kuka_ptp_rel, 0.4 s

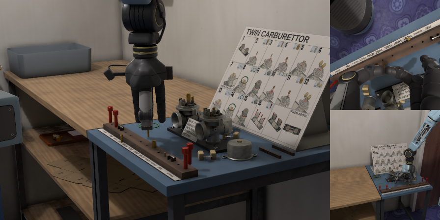R joints -2 35 13 120 -17 26 -22, 601 120 861, 0 0 -100, 64 77 0, 0, tips 0 -12 158, 30 100 174, 0 8 160, -30 100 174. Torso joints 511. Base. Camera -172 -953 1232, 59 77 -24, 79 -62 -3

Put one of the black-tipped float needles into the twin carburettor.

PTP_REL {A1 -0.26, A2 0.57, A3 -0.42, A4 0.67, A5 -0.25, A6 -1.32, A7 0.64}
GRIP(0.1)
